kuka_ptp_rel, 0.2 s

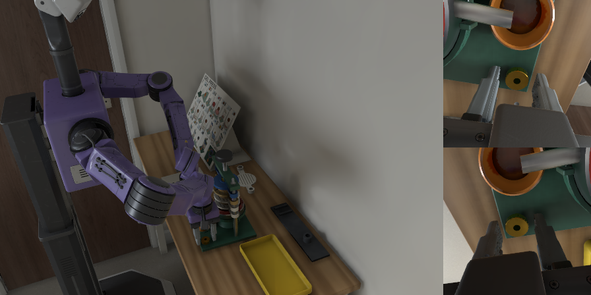R joints 107 76 37 130 -92 -71 -9, 335 -294 38, 0 0 -100, 100 -5 0, 42. L joints 88 -13 63 83 -68 -75 25, 342 -147 38, 0 0 -100, -100 4 0, 43. Torso joints 763. Base. Camera 94 -1236 974, 27 81 -52, 93 -36 -6

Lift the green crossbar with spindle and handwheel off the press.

R: PTP_REL {A1 6.79, A2 5.64, A3 1.56, A4 4.29, A5 7.85, A6 -9.97, A7 0.37}
L: PTP_REL {A1 5.51, A2 1.93, A3 3.81, A4 4.16, A5 5.04, A6 -3.65, A7 1.70}
